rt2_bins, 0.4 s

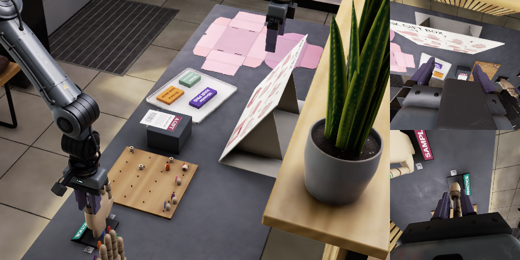R 275 -637 143, 0 0 -100, -100 0 0, 27. L 575 -54 377, 0 0 -100, 0 -100 0, 94. Base. Camera 821 -1441 1163, -25 73 -63, 94 35 3

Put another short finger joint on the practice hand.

0 128 129 170 128 128 126 183 128 128 128 128 128 128 0 128 128 128
